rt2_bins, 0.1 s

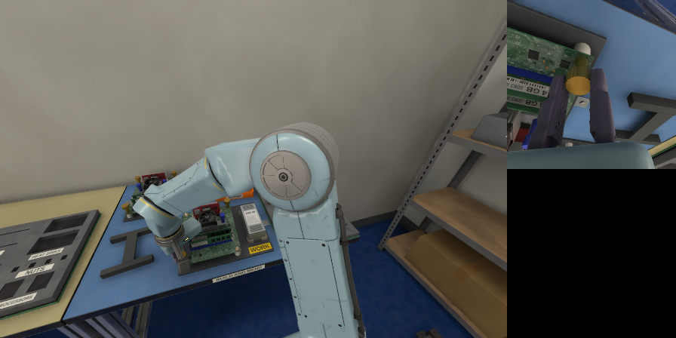R 376 277 46, 0 0 -100, -56 83 0, 21. Camera 26 160 526, 82 -23 -53, -28 -96 0

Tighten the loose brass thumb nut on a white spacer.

0 129 129 128 128 128 87 255
